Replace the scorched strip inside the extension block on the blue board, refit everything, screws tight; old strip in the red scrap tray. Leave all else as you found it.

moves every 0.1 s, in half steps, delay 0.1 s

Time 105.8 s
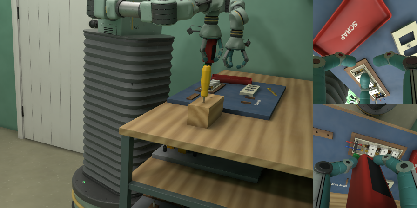C515 R560545641503600504563495578037t500477644i525512646m473511646e507498591 L597560679500600500591500458034t500525633i522487632m478488633e599484747

hold
hold
R498504500
R496494500
R498488500
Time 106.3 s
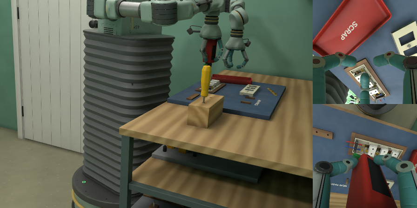C515 R560545641503600504563495578037t500477644i525512646m473511646e507498591 L597560679500600500591500458034t500525633i522487632m478488633e599484747

R498484500
hold
hold
hold
R496494500
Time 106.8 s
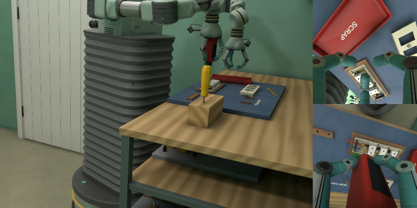C515 R560544641503600505563495578037t500477644i525512646m473511646e507496591 L597560679500600500591500458034t500525633i522487632m478488633e599484747

hold
R496496500
R496502500
R496508500500502498500
R496512500
R496512500
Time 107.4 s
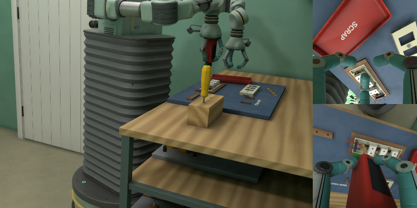C515 R560545641503600505563494577037t500477644i525512646m473511646e507497591 L597560679500600500591500458034t500525633i522487632m478488633e599484747

R498512500
R498512500
R498512500
hold
hold
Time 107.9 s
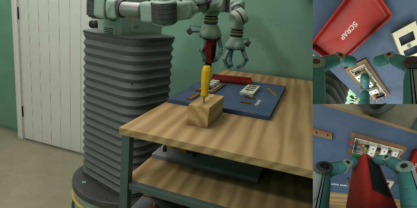C515 R560545641504600504564494577037t500477644i525512646m473511646e507498591 L597560679501600500591500458034t500525633i522487632m478488633e599484747

hold
R498514500
hold
hold
R498512500
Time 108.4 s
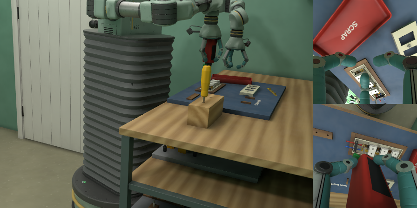C515 R560545641504600504564494577037t500477644i525512646m473511646e507498591 L597560679501600500591500458034t500525633i522487632m478488633e599484747

hold
R498510500
hold
hold
hold
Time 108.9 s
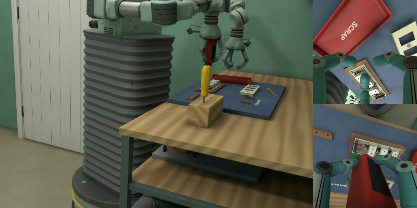C515 R560545641503600504564494577037t500477644i525512646m473511646e507498591 L597560679500600500591500458034t500525633i522487632m478488633e599484747

R498508500
hold
hold
hold
R498510500
